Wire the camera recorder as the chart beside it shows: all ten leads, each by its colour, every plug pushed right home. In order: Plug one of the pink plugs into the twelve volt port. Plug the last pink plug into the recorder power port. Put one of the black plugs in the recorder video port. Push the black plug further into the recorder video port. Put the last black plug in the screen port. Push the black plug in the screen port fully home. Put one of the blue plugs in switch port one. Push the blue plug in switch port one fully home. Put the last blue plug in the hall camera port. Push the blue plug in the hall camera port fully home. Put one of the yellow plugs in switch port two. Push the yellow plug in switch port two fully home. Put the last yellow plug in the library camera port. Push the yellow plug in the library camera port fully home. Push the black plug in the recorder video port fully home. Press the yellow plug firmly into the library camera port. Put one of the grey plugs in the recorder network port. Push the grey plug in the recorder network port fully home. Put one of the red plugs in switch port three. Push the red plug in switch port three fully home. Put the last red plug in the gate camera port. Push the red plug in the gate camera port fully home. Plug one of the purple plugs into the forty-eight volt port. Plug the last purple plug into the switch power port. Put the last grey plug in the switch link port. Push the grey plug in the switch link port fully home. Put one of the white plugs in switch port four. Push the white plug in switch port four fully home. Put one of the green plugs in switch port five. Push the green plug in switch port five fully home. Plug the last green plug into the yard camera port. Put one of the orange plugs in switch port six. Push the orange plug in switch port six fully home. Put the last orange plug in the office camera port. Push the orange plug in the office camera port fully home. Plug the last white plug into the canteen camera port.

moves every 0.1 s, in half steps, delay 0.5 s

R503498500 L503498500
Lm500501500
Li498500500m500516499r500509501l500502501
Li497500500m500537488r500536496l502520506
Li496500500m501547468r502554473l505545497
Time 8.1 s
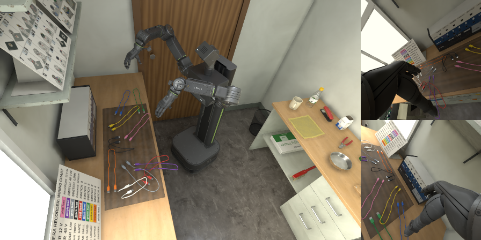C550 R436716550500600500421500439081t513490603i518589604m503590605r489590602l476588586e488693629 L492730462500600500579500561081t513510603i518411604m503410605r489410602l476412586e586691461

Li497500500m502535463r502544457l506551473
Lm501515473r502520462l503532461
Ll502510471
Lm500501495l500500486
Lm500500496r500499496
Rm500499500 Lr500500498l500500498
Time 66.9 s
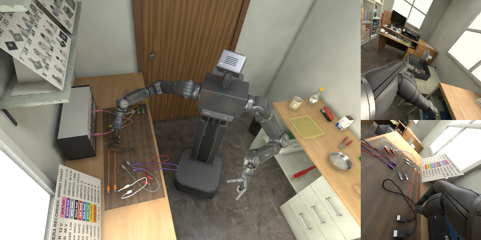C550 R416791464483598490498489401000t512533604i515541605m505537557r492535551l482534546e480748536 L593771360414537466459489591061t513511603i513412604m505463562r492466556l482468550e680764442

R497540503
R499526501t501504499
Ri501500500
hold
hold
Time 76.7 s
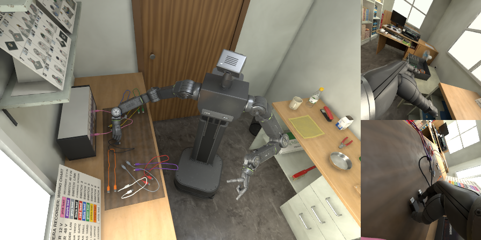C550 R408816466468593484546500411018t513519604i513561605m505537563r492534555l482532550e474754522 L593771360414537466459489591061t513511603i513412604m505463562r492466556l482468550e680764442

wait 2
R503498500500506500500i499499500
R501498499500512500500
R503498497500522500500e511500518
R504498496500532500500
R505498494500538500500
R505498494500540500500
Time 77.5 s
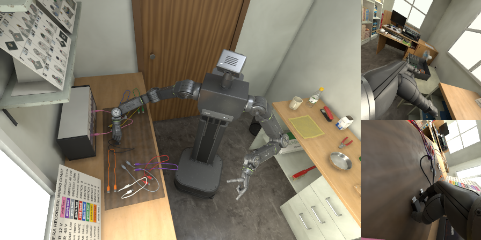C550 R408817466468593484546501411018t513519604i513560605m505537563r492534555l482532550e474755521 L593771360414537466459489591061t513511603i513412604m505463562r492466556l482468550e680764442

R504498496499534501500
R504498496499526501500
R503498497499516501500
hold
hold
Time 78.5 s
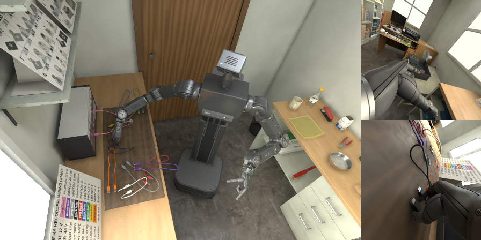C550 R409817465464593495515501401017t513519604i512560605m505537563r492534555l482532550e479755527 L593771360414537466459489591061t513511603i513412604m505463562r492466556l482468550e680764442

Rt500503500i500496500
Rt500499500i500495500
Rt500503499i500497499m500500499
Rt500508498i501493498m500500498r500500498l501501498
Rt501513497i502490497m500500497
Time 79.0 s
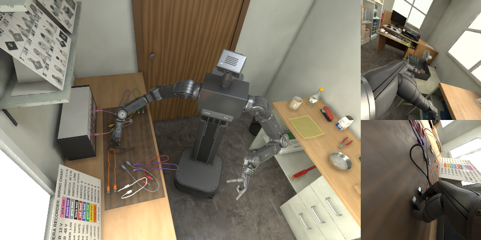C550 R409817465464593495515501401010t513523604i513555605m505537563r492534555l482532550e479755527 L593771360414537466459489591061t513511603i513412604m505463562r492466556l482468550e680764442

Rr500500497
Rt501512497i501489497m500500497l500500498
Ri501489496r500500498
Rm500500497r500500498l500500498
Rr500500498l501500498
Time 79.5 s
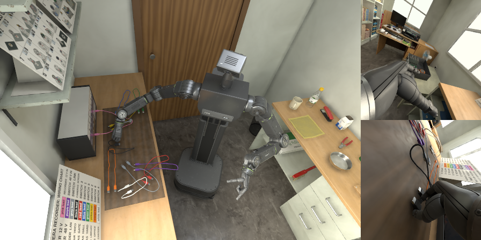C550 R409817465464593495515500401008t513524604i513553605m506537561r492534554l482533549e479755527 L593771360414537466459489591061t513511603i513412604m505463562r492466556l482468550e680764442

hold
Rt501510497i501491497m500500498r499500498l500500498
R501496501t501506499i501495499m500500498r499500498
R501492501t501505499i501496499r500501499l500501499
R503484503500504500500l500501500
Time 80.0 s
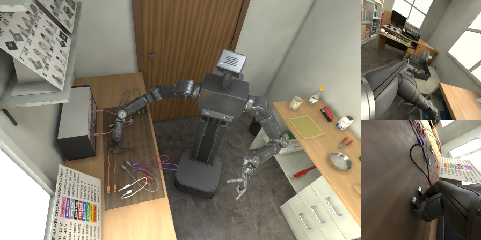C550 R409817465464593495515501401008t513525604i513552605m506537557r492534551l482533546e479755527 L593771360414537466459489591061t513511603i513412604m505463562r492466556l482468550e680764442

R509474502499512499500m500500501
R513468504499520499500l500500501
R520470505500532497500
R524476506500540497500
R526484504498548496500i500494499r499500501
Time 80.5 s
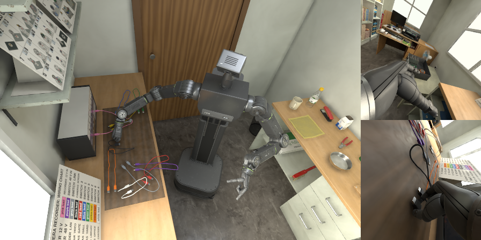C550 R409817465464593495515501401009t513524604i513553605m506537555r492534549l482534544e479755528 L593771360414537466459489591061t513511603i513412604m505463562r492466556l482468550e680764442

R526492504497550497500t500507498i500493498r499500500
R527498506497552497500t501508498i501492498m500500499r500501499l500500499
R526500504499552499500t501510497i502491497l500501499
R526500504500552497500t501511497i502490497m500501498r500501498l500501498
R526502504498552496500t501512497i502489497
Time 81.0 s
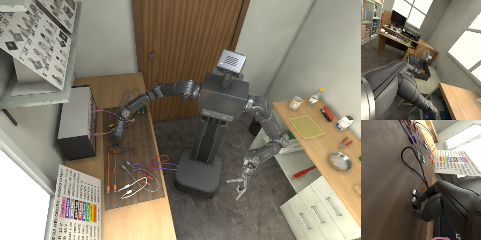C550 R412812466465594502497501400009t513524604i513553605m506537556r492535549l482534545e481753533 L593771360414537466459489591061t513511603i513412604m505463562r492466556l482468550e680764442

R526502504498552496500
R524502506497552497500t501508498i501493498m500500499
R524502506499552499500t501506498i500494498
R524504506499548499500t501505499i500495499m500500501r500500501l501500501
R520508505499542499500t500507498i500493498
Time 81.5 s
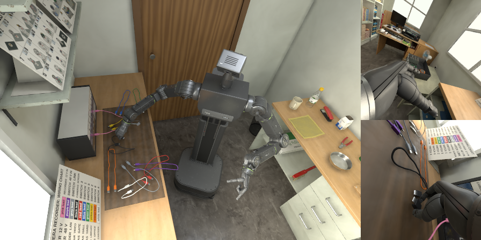C550 R418812467471595513459500409008t513525604i514553605m506538554r492536548l482535543e491761534 L593771360414537466459489591061t513511603i513412604m505463562r492466556l482468550e680764442

R516514503499532499500t500506499i500495499
R510520504499520499500t500505499m500499501r500500501
R506522503500512500500m500499501l500499501
R503520503
R501516501496502496500m500500501r500499501
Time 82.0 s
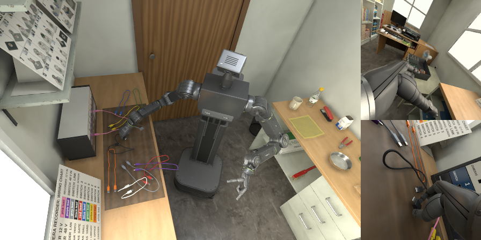C550 R422812468478595520432500426009t513524604i513553605m506538554r492536548l482535544e499769529 L593771360414537466459489591061t513511603i513412604m505463562r492466556l482468550e680764442

R500508503485500487500
R497502506475500477500
R496500507467500473500
R496500507464500471500i501494498
R495500509463500469500t501507498i501493498
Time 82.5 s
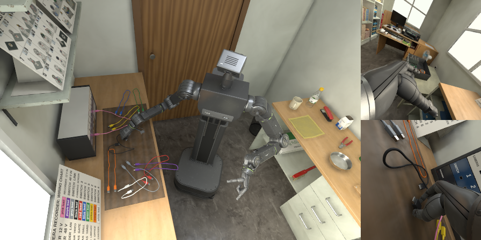C550 R424816469481596522424500435008t513524604i513554606m506537555r492536549l482534545e504774525 L593771360414537466459489591061t513511603i513412604m505463562r492466556l482468550e680764442

R496500507461500468500t501508498i501492498m500500499r500501499
R496500507460500470500t501509497i501491497l500501499
R496500507462500471500t501510497i501490497m500501498r500501498
R495500509462500471500t501509498i501491498l500501498
R495500506463500469500t501510497i501491497
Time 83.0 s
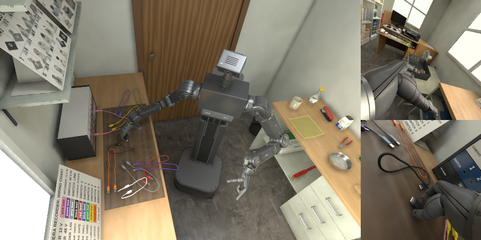C550 R424817469496600504424500435008t513524604i513553605m506537556r492535550l482534545e502772527 L593771360414537466459489591061t513511603i513412604m505463562r492466556l482468550e680764442

R495502506463500469500t501511497i502489497
R495502506461500468500m500500499r500501499
R496504507461500468500t501507498i501493498
R497504506463500469500t501508498i501491497
R497504506463502469500t501510498i501490497
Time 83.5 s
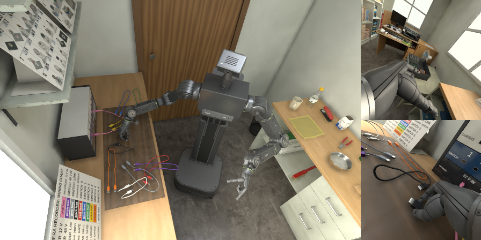C550 R423817469517596478424499435008t513525604i513553605m506538554r492536548l482535543e499769529 L593771360414537466459489591061t513511603i513412604m505463562r492466556l482468550e680764442

R499504504466502475500t500506498i501494498
R499502501476502481500t500501500i500499500
R500500500488500492500t500499500i500501500
Rt500498500i500501500
Rt500498500i500502500
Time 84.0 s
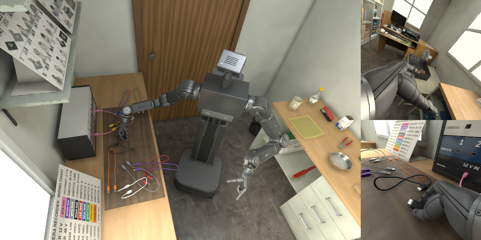C550 R423817470537581455424499435008t513525604i513553605m506538553r492537547l482535543e494769524 L593771360414537466459489591061t513511603i513412604m505463562r492466556l482468550e680764442

hold
Rt500499500
Ri500501500m500499503r500499502l500499502
Rm500499506l500499503
Rr500499502
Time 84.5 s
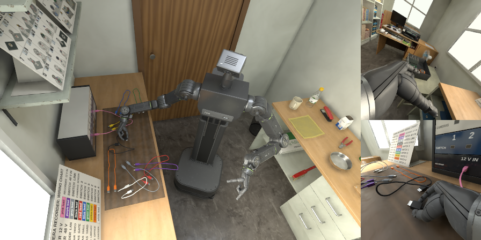C550 R423817470544571445423498436011t513523604i513555605m506538553r492537547l482535543e491770520 L593771360414537466459489591061t513511603i513412604m505463562r492466556l482468550e680764442

Rt499504500i500495500m499500507r500498507l501499506
Ri500494500l501499505
Rt499504500i500494500
R501500501i501495498
Rt500509498i502490497m500500499r500500499l500500499
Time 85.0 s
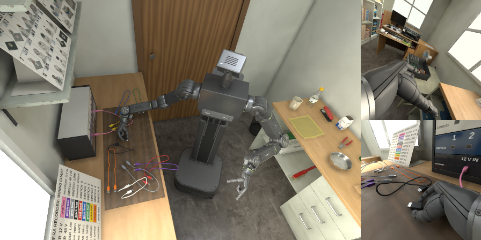C550 R423817470544571445423498436012t513522604i513557606m506537558r492536549l482534545e491770520 L593771360414537466459489591061t513511603i513412604m505463562r492466556l482468550e680764442

Rm500500497r500500497l500500498
Rt500510498i501490498
Rt500507498i501493498m500500497r500500498l500500498
Rt500508498m500500497r500500498l500500498
Rt500507498i501493498r500500498
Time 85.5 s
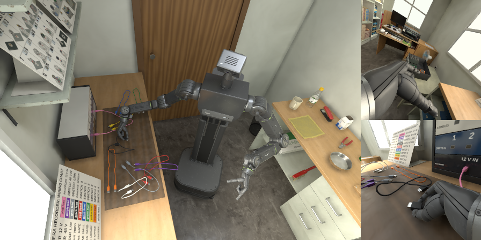C550 R423817470544571445423498436009t513524605i513553605m505537562r492534555l482533550e491770520 L593771360414537466459489591061t513511603i513412604m505463562r492466556l482468550e680764442

Rm500500498r500501498l500501498
hold
Rt500508498i501492498
R501496501t500512497i502487496m500500499r499501499l500500499
R501490501t500513497m500500498r499501498l500501498
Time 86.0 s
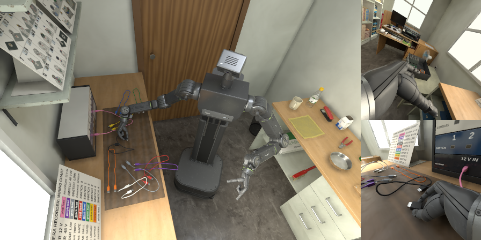C550 R423817470544571445423498436009t513524605i513553606m505537557r492534551l482533547e491770520 L593771360414537466459489591061t513511603i513412604m505463562r492466556l482468550e680764442

R501474501m500500498
R501458501t501514496m500500498r500501498e501488525
R500438503500502500500e502478542
R500424503500504500500e503474548
R498422509500510500500i502486496m500501499l500500499
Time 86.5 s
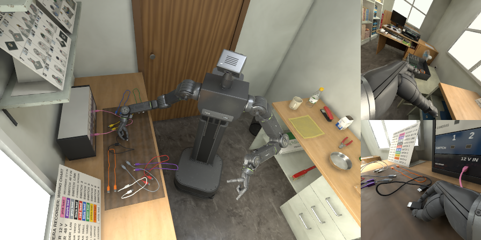C550 R423817470544571445423498436008t513524605i513552606m505537556r492535549l482534545e491770520 L593771360414537466459489591061t513511603i513412604m505463562r492466556l482468550e680764442

R494428513500518500500t501517495i502483494
R488442522500532500500t502520493i503480492
R483456531500544500500
R478464539500558500500t501515496i502486495
R474468547501568501500
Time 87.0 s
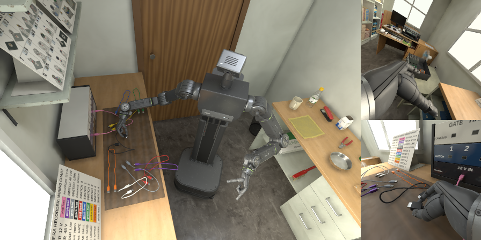C550 R423807470543571445422498437008t513524605i513552606m505537554r491536547l482535543e492767526 L593771360414537466459489591061t513511603i513412604m505463562r492466556l482468550e680764442

R471470550501576501500t502516495i503485494
R469468550501578501500t502519494i503482493
R470470548501578501500t502522492i504480492
R468470547501578501500t502524491i504478491
R468476547503580500500t503526490i503475489
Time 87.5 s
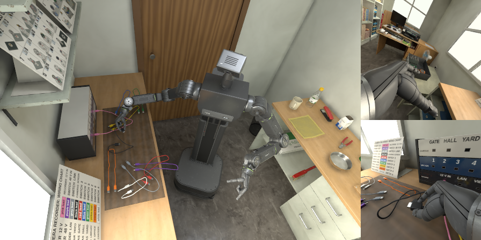C550 R419797475527572436408499460008t513524605i513552606m505538553r491536547l481535543e498765534 L593771360414537466459489591061t513511603i513412604m505463562r492466556l482468550e680764442

R468482547503580500500t505526489i498475488
R466490547503580500500
R467498546504580498500
R467504546503580497500
R467508546503582497500
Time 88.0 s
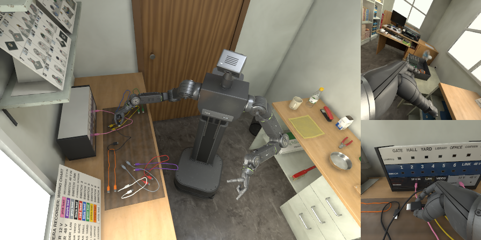C550 R411791486488573433401499517007t508525604i515551606m505538553r491536547l481535543e510769535 L593771360414537466459489591061t513511603i513412604m505463562r492466556l482468550e680764442

R466508544503582497500
R464508543503580497500e462524372
R465510539504574496500
R465512533503568494500
R459520522501554496500
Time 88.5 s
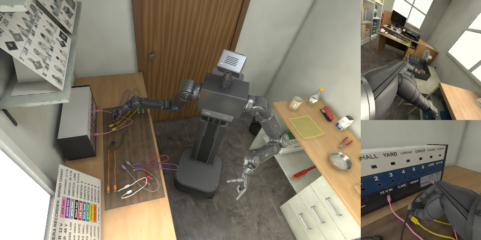C550 R404790495459574447421500561007t508526604i515551606m505538553r491536547l481535543e512778522 L593771360414537466459489591061t513511603i513412604m505463562r492466556l482468550e680764442

R452530511500540497500
R439544499501526499500
R431556489
R430558485
R434554484
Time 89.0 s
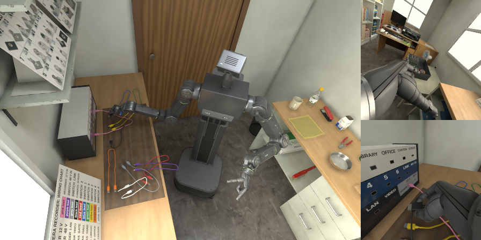C550 R395792504439576477465500593006t508526604i515551606m505538553r491536547l481535543e502782496 L593771360414537466459489591061t513511603i513412604m505463562r492466556l482468550e680764442

R450542487
R466528490
R481516494
hold
Rt507521493i502478491
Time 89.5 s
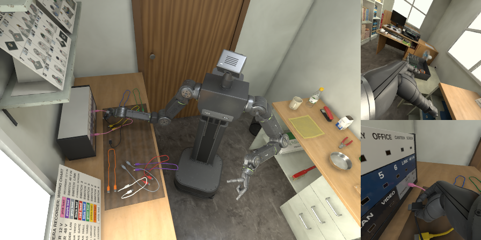C550 R383801503437576484476500597006t508526604i515551606m505538553r491536547l481535543e493778490 L593771360414537466459489591061t513511603i513412604m505463562r492466556l482468550e680764442

Rt506514497i500486495m500500499r500500499
Rt506513497
hold
Rt504515496
hold
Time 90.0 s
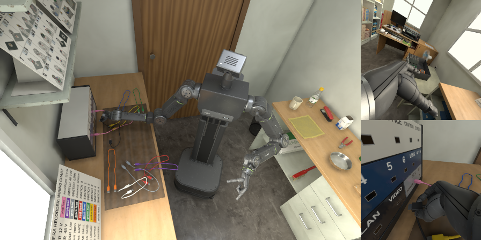C550 R377806502437576484475500597007t508526604i514552606m505538553r491536547l481535543e486774489 L593771360414537466459489591061t513511603i513412604m505463562r492466556l482468550e680764442

hold
hold
hold
hold
hold
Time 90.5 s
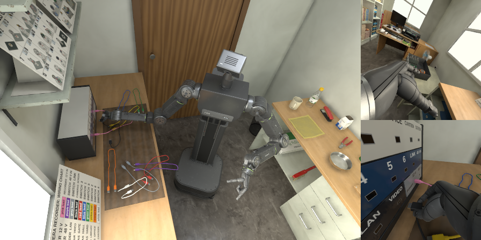C550 R377806502438577484475500597008t511524605i513552606m505538552r492536546l481535542e486774489 L593771360414537466459489591061t513511603i513412604m505463562r492466556l482468550e680764442

hold
R497498500500506500500
R493498499501512501500
R486498495503520500500
R480500493504526501500
R477498493504526501500
R480498493503522503500
R484496497501514501500
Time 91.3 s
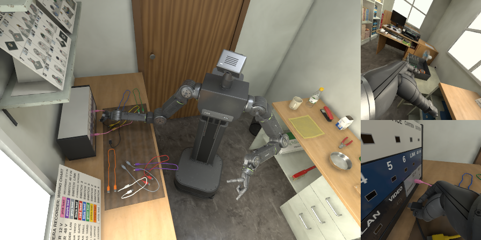C550 R376806502437577485477500597008t511524605i513552606m505538552r492536546l481535542e485773488 L593771360414537466459489591061t513511603i513412604m505463562r492466556l482468550e680764442

R489496498
hold
hold
hold
hold
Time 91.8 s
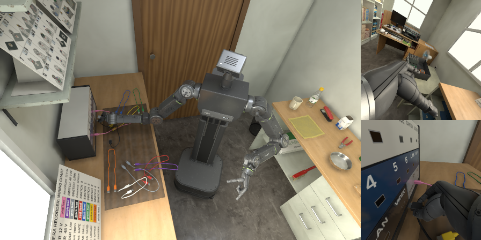C550 R373807500436576496491498600008t511524605i513552606m505538552r492536546l481535542e478768484 L593771360414537466459489591061t513511603i513412604m505463562r492466556l482468550e680764442

hold
hold
hold
hold
hold
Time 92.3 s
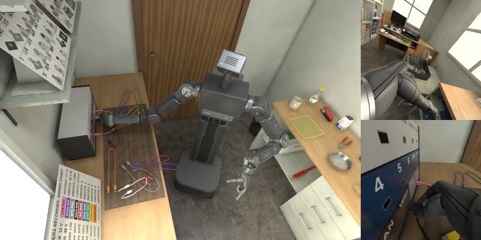C550 R371806500435576498494497600008t512524605i513552606m505538552r492536546l481535542e476766483 L593771360414537466459489591061t513511603i513412604m505463562r492466556l482468550e680764442

hold
R500500500501496501500
R500500500502492504500
R499500499502492504500
R496498499
R493498499
R493498499
R494498497
R494498497
Rt503518494i503483494m500500501
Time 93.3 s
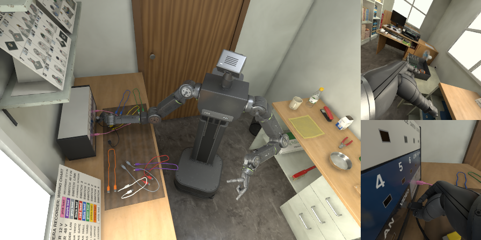C550 R370807500434575497491496600008t512524605i513552606m505538552r492536546l481535542e476766484 L593771360414537466459489591061t513511603i513412604m505463562r492466556l482468550e680764442

Rt503520494i503481493
Rt504522492i504478491
Rt504524491i504476490
Rt505526489i505473488
Rt505527489i505472487
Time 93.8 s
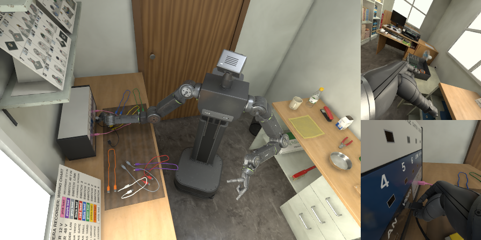C550 R369807499434575496490496599008t511525605i513552606m505538552r492536546l481535542e475765484 L593771360414537466459489591061t513511603i513412604m505463562r492466556l482468550e680764442

hold
hold
hold
hold
hold
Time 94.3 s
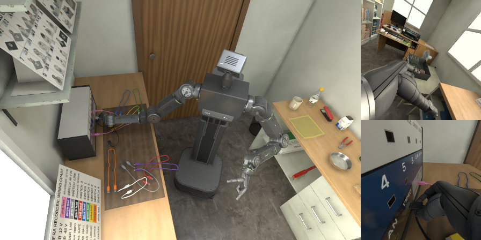C550 R369807499434575496490496599007t510526604i513552606m505538553r492536546l481535542e475765484 L593771360414537466459489591061t513511603i513412604m505463562r492466556l482468550e680764442

R496498499
R493500499
R491500498
R494500497
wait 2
R493500496t507529487i506469484
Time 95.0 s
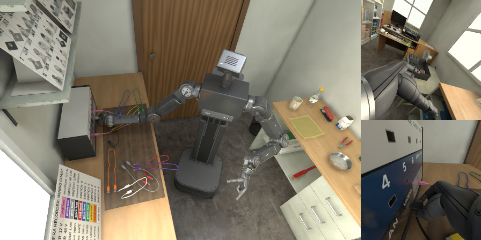C550 R369807499434575497490496599007t509526604i513552606m505538553r492536546l481535542e474764484 L593771360414537466459489591061t513511603i513412604m505463562r492466556l482468550e680764442

R491500495t508532485i507467482
R490500493i507466482
R490500491
R490500491i507465481
R488500489500498500500
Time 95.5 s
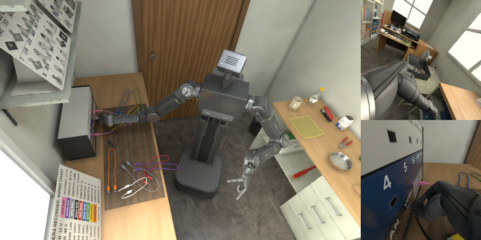C550 R368807499434575497490496599006t508527604i513553606m505538553r492536546l481535542e474764484 L593771360414537466459489591061t513511603i513412604m505463562r492466556l482468550e680764442

R488502489
R487502488
R488500489
R487500491
hold
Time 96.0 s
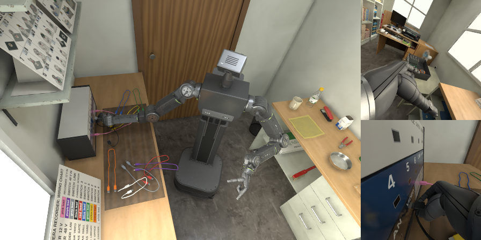C550 R367807499434575497491496599004t505529603i513554606m505538553r492536546l481535542e472762483 L593771360414537466459489591061t513511603i513412604m505463562r492466556l482468550e680764442

hold
hold
hold
hold
hold
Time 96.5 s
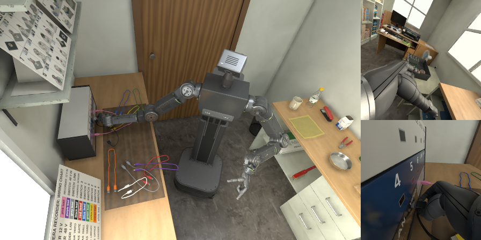C550 R366807498435576497490496599002t503532602i512556607m505538553r492536546l481535542e470760483 L594771360414537466459489591061t513511603i513412604m505463562r492466556l482468550e680764442

R499496499
R504492501
hold
hold
hold
R501496501
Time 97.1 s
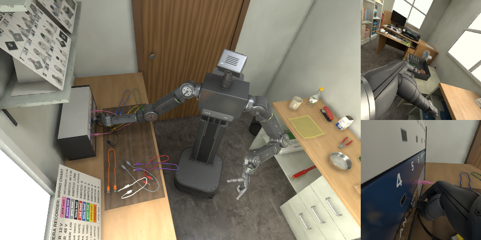C550 R366807498435576497490496599002t503533602i512557607m505538553r492536546l481535542e470759483 L593771360414537466459489591061t513511603i513412604m505463562r492466556l482468550e680764442

R500496500
R500496497
hold
hold
R497498497
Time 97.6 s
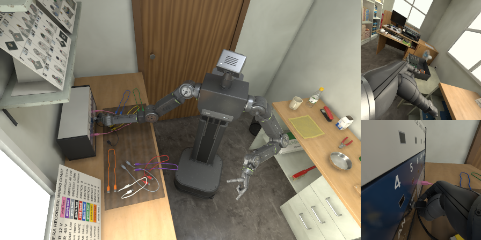C550 R367806498435576496490496599003t504532602i513556607m505538553r492536546l481535542e472762483 L593771360414537466459489591061t513511603i513412604m505463562r492466556l482468550e680764442

R494498495
R493498493
R491498492
R490498491
R487500491
R487500488
R485500487
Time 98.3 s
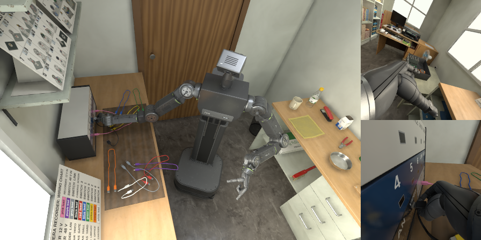C550 R366806498435576496490496599003t504532602i513556607m505538553r492536546l481535542e471761483 L593771360414537466459489591061t513511603i513412604m505463562r492466556l482468550e680764442

R485500487
R485500489
hold
hold
hold
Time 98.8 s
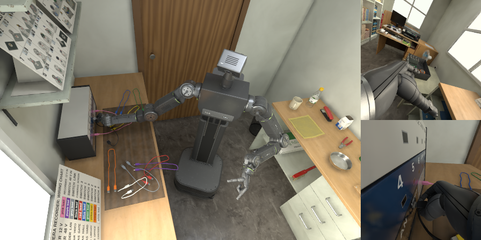C550 R366806498435576497491496599001t502534601i512557607m505538553r492536546l481535542e470759483 L593771360414537466459489591061t513511603i513412604m505463562r492466556l482468550e680764442

hold
R498500496
R506498503
R507498504
R504498501t509518492i505467487
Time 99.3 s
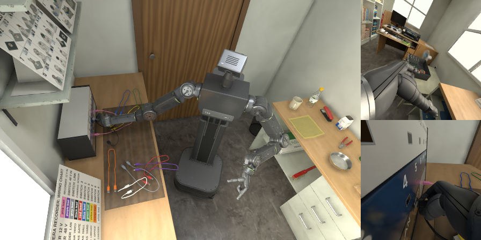C550 R365806497435576497491496600000t502535601i512559607m505538553r492536546l481535542e468757482 L594771361413537466459489591061t513511603i513412604m505463562r492466556l482468550e680764442

Rt503507498i501488498
Rt499500500i499501500
Rt499499500i498501500
R500498500t500498499i499501499
Ri500501499
Rt502493501i501503499m500500501r500499501l500500501
